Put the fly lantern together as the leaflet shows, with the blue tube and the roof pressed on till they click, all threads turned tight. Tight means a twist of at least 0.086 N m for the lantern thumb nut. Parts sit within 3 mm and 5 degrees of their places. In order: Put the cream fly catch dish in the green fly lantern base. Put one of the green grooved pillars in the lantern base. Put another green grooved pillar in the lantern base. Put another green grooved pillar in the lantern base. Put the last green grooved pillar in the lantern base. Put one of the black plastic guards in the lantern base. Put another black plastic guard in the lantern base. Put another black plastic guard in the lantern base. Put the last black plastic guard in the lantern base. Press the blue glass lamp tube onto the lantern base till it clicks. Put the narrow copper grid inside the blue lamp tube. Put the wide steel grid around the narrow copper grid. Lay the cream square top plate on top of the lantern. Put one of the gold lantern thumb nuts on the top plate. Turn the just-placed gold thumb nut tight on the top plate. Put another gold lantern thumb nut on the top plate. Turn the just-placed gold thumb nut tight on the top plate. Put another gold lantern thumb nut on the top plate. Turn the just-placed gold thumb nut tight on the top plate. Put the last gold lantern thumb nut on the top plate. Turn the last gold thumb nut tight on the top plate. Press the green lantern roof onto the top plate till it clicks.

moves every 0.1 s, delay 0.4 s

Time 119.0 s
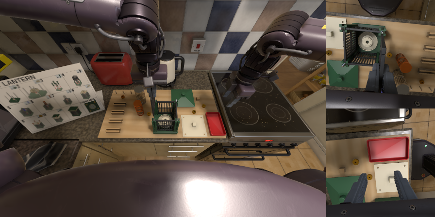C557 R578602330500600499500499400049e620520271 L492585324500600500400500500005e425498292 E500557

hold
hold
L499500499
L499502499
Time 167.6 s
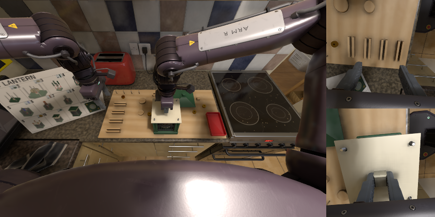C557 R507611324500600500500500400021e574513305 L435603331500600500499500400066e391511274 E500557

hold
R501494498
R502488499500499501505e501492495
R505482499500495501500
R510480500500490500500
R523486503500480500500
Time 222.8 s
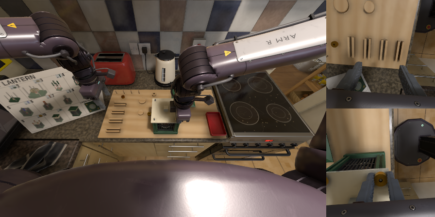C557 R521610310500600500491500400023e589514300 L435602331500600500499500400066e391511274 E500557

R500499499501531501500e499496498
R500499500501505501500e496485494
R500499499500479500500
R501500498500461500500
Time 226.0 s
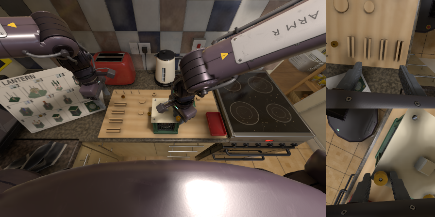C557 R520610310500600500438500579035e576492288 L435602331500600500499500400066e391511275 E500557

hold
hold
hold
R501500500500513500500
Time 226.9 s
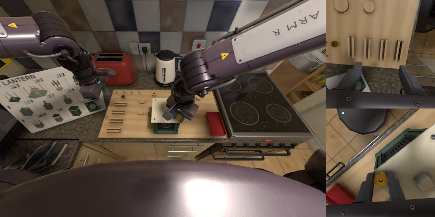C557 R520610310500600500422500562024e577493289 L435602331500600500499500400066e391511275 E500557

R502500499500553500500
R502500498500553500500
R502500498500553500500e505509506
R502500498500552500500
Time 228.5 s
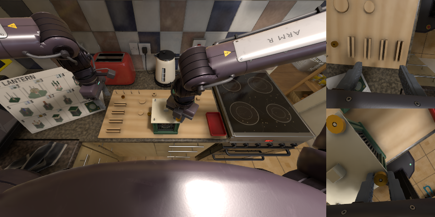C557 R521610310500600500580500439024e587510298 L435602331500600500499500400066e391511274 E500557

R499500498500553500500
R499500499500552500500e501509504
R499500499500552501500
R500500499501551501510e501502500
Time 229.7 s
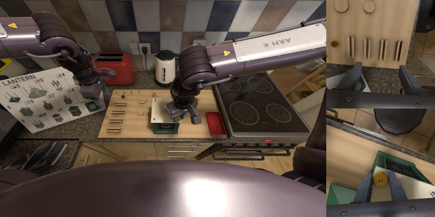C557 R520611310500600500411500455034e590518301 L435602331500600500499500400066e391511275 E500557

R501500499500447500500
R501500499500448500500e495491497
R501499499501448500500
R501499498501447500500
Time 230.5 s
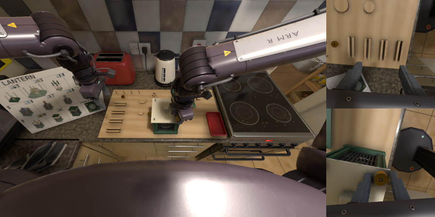C557 R520610310500600500537500407034e588510298 L435602331500600500499500400066e391511274 E500557

R501500499500447500500
R501499499500448500500
R501499499500448500500e494491495
R501500499500447501500
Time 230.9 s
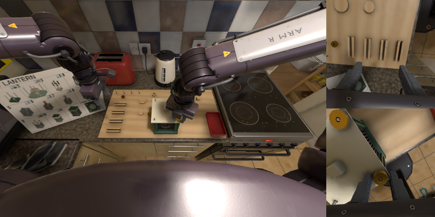C557 R520611310500600500593500463034e586507297 L435602331500600500499500400066e391511275 E500557

R501499499500447501500
R501499499500448500500e492490495
R501500499501448500500
R501500498500447500500
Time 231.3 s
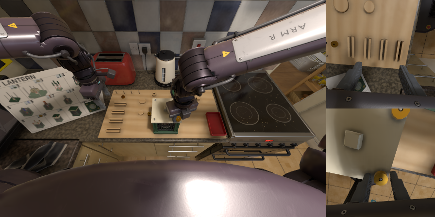C557 R520611310500600500591500541034e583502294 L435602331500600500499500400066e391511275 E500557

R501499498500447500500e491491494
R501499499500448500500
R501500499500448500500
R501500499500449500482e491491494
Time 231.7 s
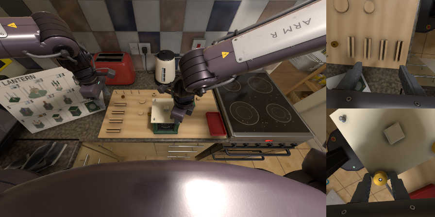C557 R520611311500600500533500594034e581498292 L435602331500600500499500400066e391511275 E500557

R501499499500456500500
R501499499500467500500e501502502
R501500498500482500500
R501500499500494500500
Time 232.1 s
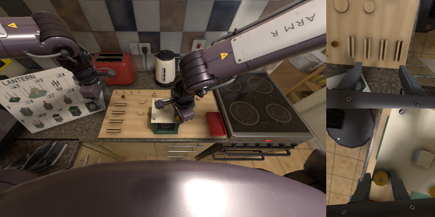C557 R520611311500600500455500589034e577494289 L435602331500600500499500400066e391511275 E500557

R501500499
hold
hold
R501500499500500500490
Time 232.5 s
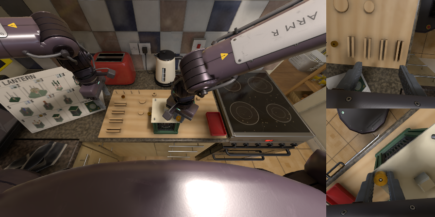C557 R520610310500600500418500557023e577493289 L435602331500600500499500400066e391511275 E500557

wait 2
R501500499500513500500
R501500499500528501500
R501500499500540501500
R501500499500548500500
R501500499500551500500
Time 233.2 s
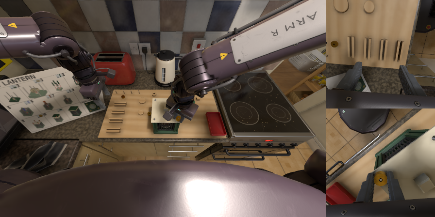C557 R520610310500600500418500558022e576493289 L435602331500600500499500400066e391511275 E500557

R501500499500552500500
R501500499500553500500e506509506
R501500498500553500500
R501500498500552500500
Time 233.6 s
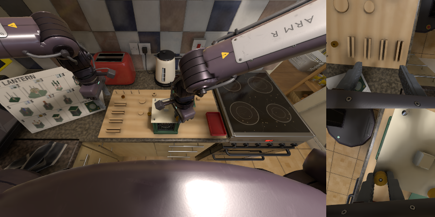C557 R520610310500600500469500595022e580497291 L435602331500600500499500400066e391511275 E500557

R501500498500552500500e505509506
R501500498500552500500
R501500498500552500500
R501500498500552500500e504509505
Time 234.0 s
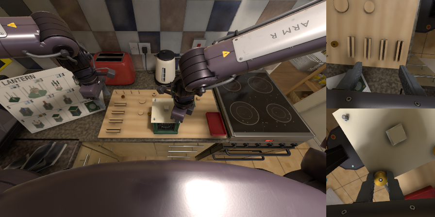C557 R520610310500600500548500588022e583501294 L435602331500600500499500400066e391511274 E500557

R501500498500552500500
R501500498500552500500
R501500498500552500500e503509505
R501500498500552500500
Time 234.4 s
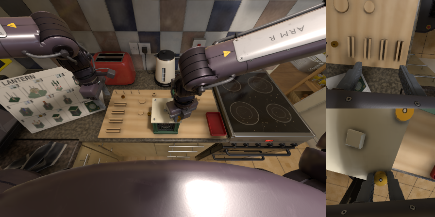C557 R520610310500600500596500527022e585505296 L435602331500600500499500400066e391511274 E500557

R500500498500552500500
R500500498500552500500e502508504
R500500498500552500500
R500500498500553500500
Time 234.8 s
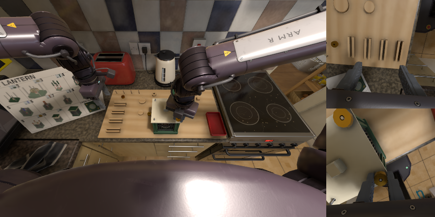C557 R520611310500600500587500450022e587509298 L435602331500600500499500400066e391511274 E500557

R500500498500552500500e502508504
R500500498500544500500
R500500499500535500500
R501500499500521500500
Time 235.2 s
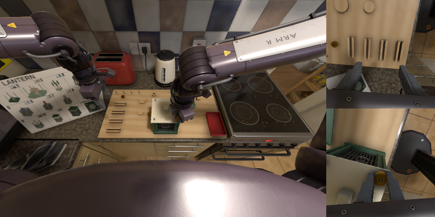C557 R520610310500600500525500403022e588513299 L435602331500600500499500400066e390511274 E500557

R501500498500509500500
hold
hold
R501499498500513501500
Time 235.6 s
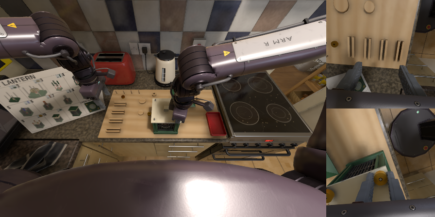C557 R520611310500600500469500405024e589516301 L435602331500600500499500400066e391511274 E500557

R501499498500527501500e501499499
R501500498500540500500e497493498
R501500498500547500500
R501499499500542500500e500504502
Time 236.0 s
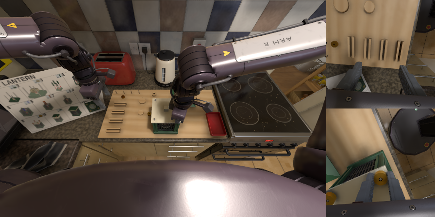C557 R520611310500600500463500407024e589516301 L435602331500600500499500400066e391511274 E500557

R500499499500532500511
R500499499500520500500
hold
hold
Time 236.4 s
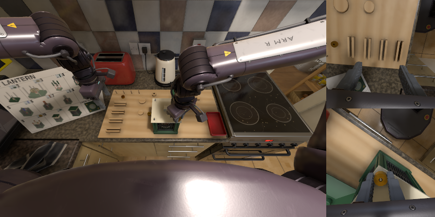C557 R520611310500600500418500443023e589516300 L435602331500600500499500400066e391511274 E500557

R501500499
hold
hold
hold
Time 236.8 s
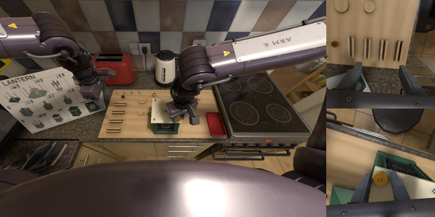C557 R520611310500600500407500463034e589517301 L435602331500600500499500400066e391511274 E500557

R501494499 L506503500500500499472
R503488499500499500500 L512508501e502508511
R510485502500493500500 L521515502500499497500e504514518
R520484505500487500500e516485483 L530521505500499496500e506517523
R533488510500480500500e523483475 L539527507501499495500e509521529
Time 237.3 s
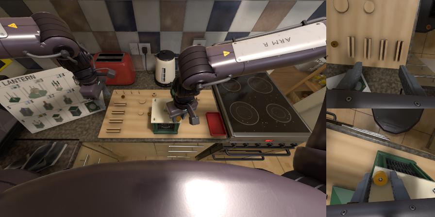C557 R520611310500600500407500464034e589517301 L435603331500600500499500400066e391511275 E500557

R544492514500475501500e530492473 L544531507501499494500e511526530
R549496515500472500500e532501475 L545532508500499493500e515524529
R549498516500471500500e528505477 L544532508500499493500
R549499516500471500500e525506478 L543533508501499493500
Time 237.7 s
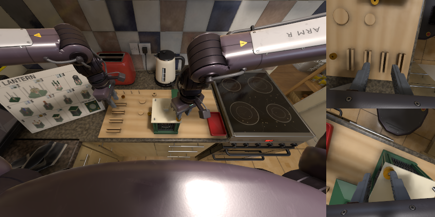C557 R527604313500600500413500451034e594513296 L446611333505600500500500400038e393516281 E500557

R548498515501471499500e522506479 L542532508501499493500
R547498515501471499500e518507482 L537530507501499494500
R546499515500472499500e516507484 L529527505501499495500
R542499513500475499500e511505487 L517521503501499496500
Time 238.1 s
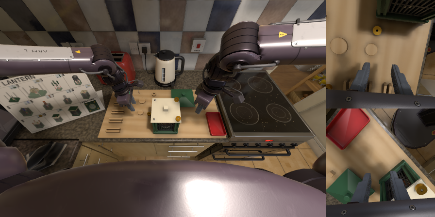C557 R547602320499600500441499419034e607512284 L465625337514599500502500400038e398526294 E500557

R534499511501479500500e507504491 L506514501
R523498507501485500500 L500507499
R514498503500490499500
R506499501
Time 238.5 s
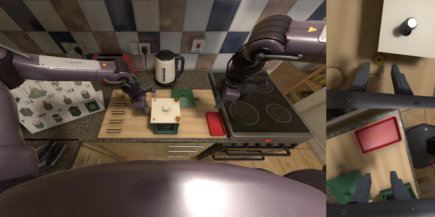C557 R568603327500600500479500402034e616515274 L480639340523597501503500400038e407534303 E500557

L499499499
hold
hold
hold
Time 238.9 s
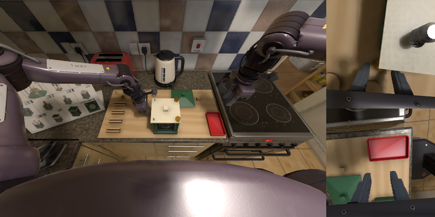C557 R578602330499600500500500400034e620517271 L481641340523597501504500400038e408537304 E500557

hold
R498499499 L498499499
R497498499
hold
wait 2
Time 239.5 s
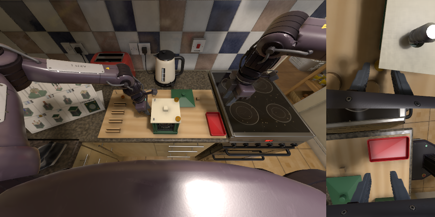C557 R578602330500600500500500400034e619517271 L481641340523597501504500400038e409537304 E500557

L499505499
L498511499
L498516499
L499518499
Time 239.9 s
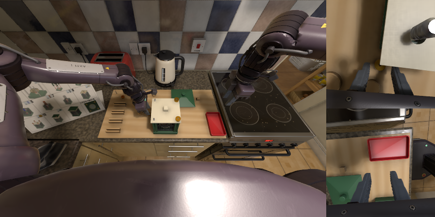C557 R577602330500600500500500400034e619516271 L481641340523597501504500400038e409537304 E500557

L500515499
L500510499
hold
hold
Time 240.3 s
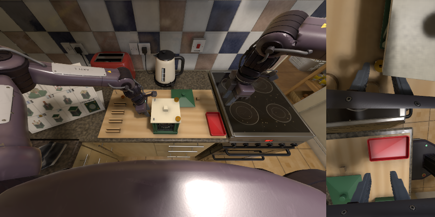C557 R577602330500600500500500400034e619516271 L480647340523597501504500400038e409539305 E500557

L499499499
L499500499500500500481
hold
hold
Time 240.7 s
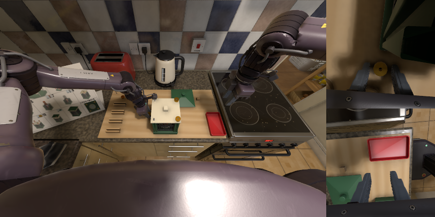C557 R577602330500600500500500400034e619516271 L480651340523597501504500400038e410542306 E500557

hold
hold
hold
L499499499500500499493
L499499499500500499504
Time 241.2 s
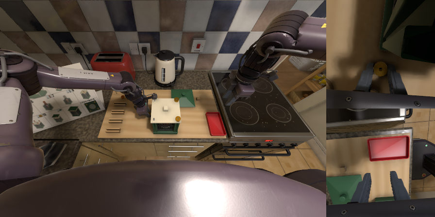C557 R577602330500600500500500400034e619516271 L480651340523597501504500400024e410542306 E500557

L500499499500500500500
L500499499
hold
hold
hold
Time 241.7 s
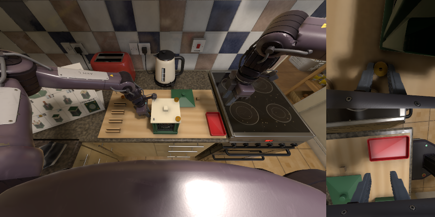C557 R577602330500600500500500400034e619516271 L480651340524597501504500400024e410543305 E500557

hold
L499494499
L498487499
L494478499
L489470500
L482462502500499500500e487479488
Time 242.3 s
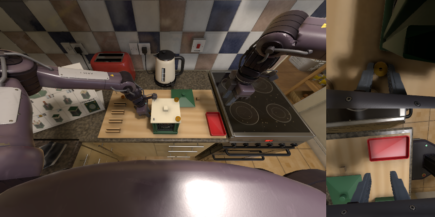C557 R577602330500600500500500400034e619516271 L480651340524597501504500400024e410542306 E500557

L478458502500496500500e484477484
L483454501500485500500e484481483
L492453500499473500500e486486485
L507455499499467500500e499485494
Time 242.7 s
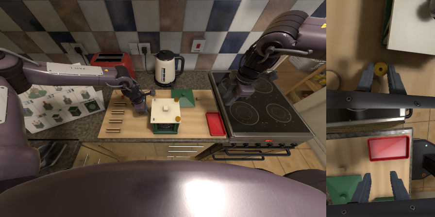C557 R577602330500600500500500400034e619516271 L478642340524597501504500400024e406538303 E500557

R500500499 L521458497500466500500
L532463494500466500500
L535468493500466500500
L532473494500470500500
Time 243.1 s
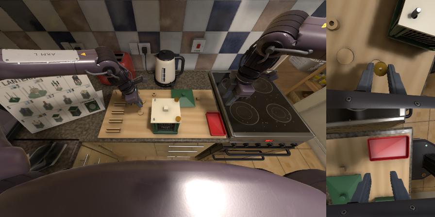C557 R577602330500600500500500400034e620516271 L471622342523597506526500404024e399529295 E500557

L527477494500475500500e530485512
L517484495500482499500e522488507
L510490497500489499500
L503495498
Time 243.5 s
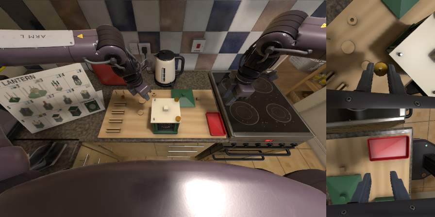C557 R577602330500600500500500400034e619516271 L483606340517597517571500430024e406522298 E500557

hold
hold
hold
L499507499
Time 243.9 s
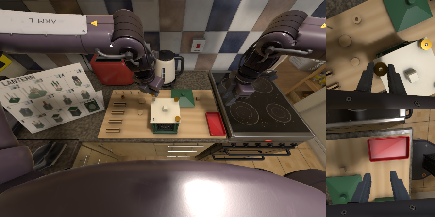C557 R577602330500600500500500400034e619516271 L492598338511597521588500452024e415517302 E500557

L499515499
L499518498
L499516498
L499509498
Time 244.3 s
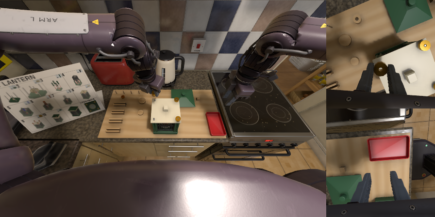C557 R577602330500600500500500400034e619516271 L492598338511597521588500453024e415517302 E500557

L499503499
hold
R499499498 L499499498
hold
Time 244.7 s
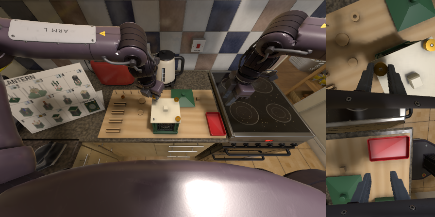C557 R577602330500600500500500400034e619516271 L492605338511597521588500453024e416521303 E500557

L499501499499499500500
L498503499
L498505499
L499505498
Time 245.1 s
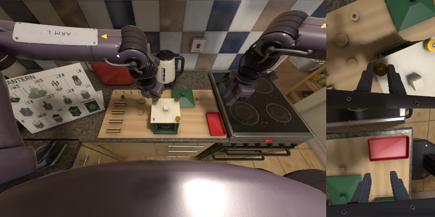C557 R577602330500600500500500400034e619516271 L492606338511597521588500453024e416521304 E500557

L499505498
L499504499
L499504499
L499503499
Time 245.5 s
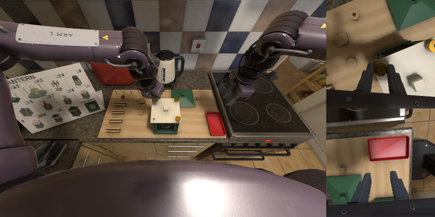C557 R577602330500600500500500400034e619516271 L492608338511597520589500454024e416522304 E500557

L499499499
hold
hold
hold
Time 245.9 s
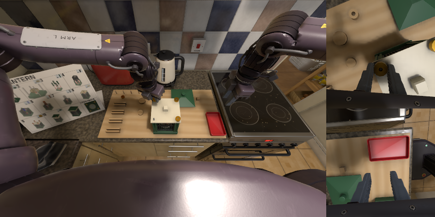C557 R577602330500600500500500400034e619516271 L492610338511597521589500454024e416523305 E500557

hold
hold
L499499499500500500510
hold
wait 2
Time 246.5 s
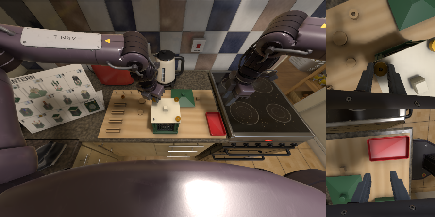C557 R577602330500600500500500400034e619516271 L492610338511597520589500454024e416523305 E500557

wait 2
L499500498499501501500
L499500498496501502500
L499500499492500504500
L499500499488500506500e523495507
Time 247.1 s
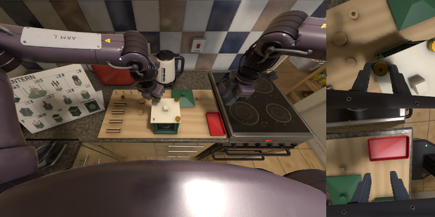C557 R577602330500600500500500400034e619516271 L492609338511597520589500454034e416523305 E500557

L499500498488500506500e526491506
L500499499491500505500
L499499499495500503500e515495502
L498500498498500501500
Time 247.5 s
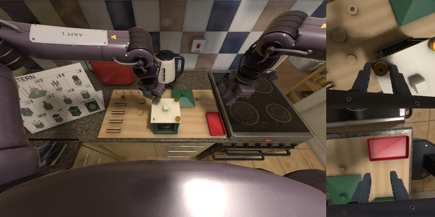C557 R577602330500600500500500400034e619516271 L492610338506599511588500453034e419523306 E500557

hold
hold
L499499499500500500486
hold
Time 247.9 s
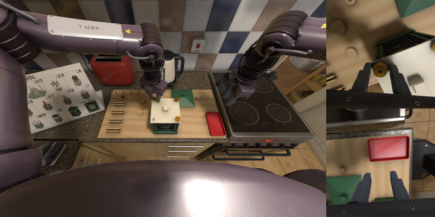C557 R577602330500600500500500400034e619516271 L492610338500600500588500453034e427519307 E500557

hold
hold
hold
L499499498500500500493
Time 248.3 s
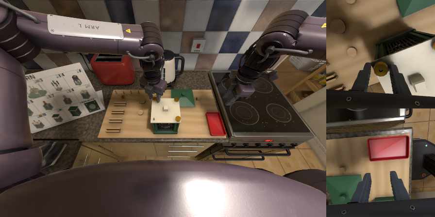C557 R577602330500600500500500400034e619516271 L492609338500600499588500453034e428519307 E500557

hold
hold
L499500498500513499500e506489497
L499500498500528499500
L499500498500540500500
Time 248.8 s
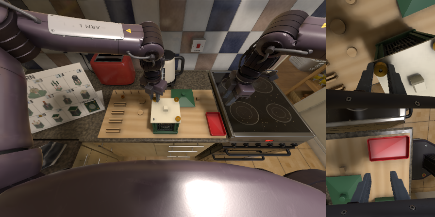C557 R577602330500600500500500400034e619516271 L492609338499600499588500453024e428519307 E500557

L499500498500549500500
L499500498500553499500
L499500498500554500500e507489496
L499500498500554500500
